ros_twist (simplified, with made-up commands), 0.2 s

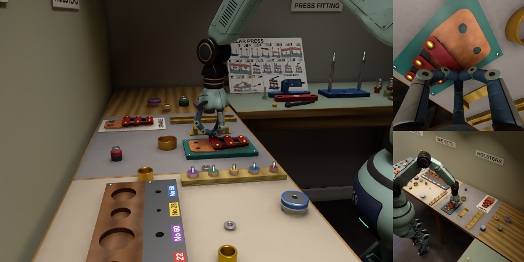R 410 -274 34, 0 0 -100, 60 -80 0, 0, tips 0 -7 133, 7 5 133, -7 5 133. Base. Camera 336 659 379, 12 -93 -33, -99 -13 0

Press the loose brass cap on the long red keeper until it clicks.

twist: {linear: {x: 0.001, y: 0.004, z: -0.038}, angular: {x: 0.00, y: 0.00, z: 0.00}}
gripper: {position: 0.000}
thumb: {thumb_x: 0.000, thumb_y: 0.047, thumb_z: -0.036}
index: {index_x: -0.056, index_y: -0.033, index_z: -0.058}
middle: {middle_x: 0.056, middle_y: -0.035, middle_z: -0.058}
cmd_vel: {linear: {x: 0.000, y: 0.000}, angular: {z: 0.00}}
